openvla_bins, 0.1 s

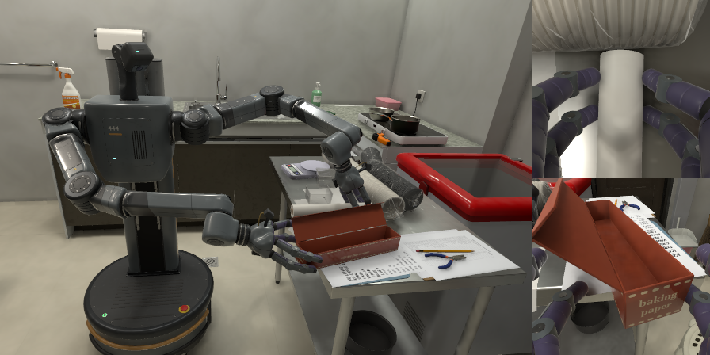R 120 200 986, 96 20 18, 8 40 -91, 151, tips 22 -86 176, 22 86 176, -22 74 177, -22 -50 182. L 342 110 1248, 42 80 43, 16 40 -90, 41, tips 22 30 176, 22 -31 177, -22 -32 177, -22 31 176. Camera 613, 5 -92 -40

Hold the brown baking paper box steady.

128 128 128 128 128 128 255 128 128 128 128 128 128 128 127 128 128 133 127 128 128 128 128 128 128 43 128 126 127 128 133 126 128 134 127 128 124 127
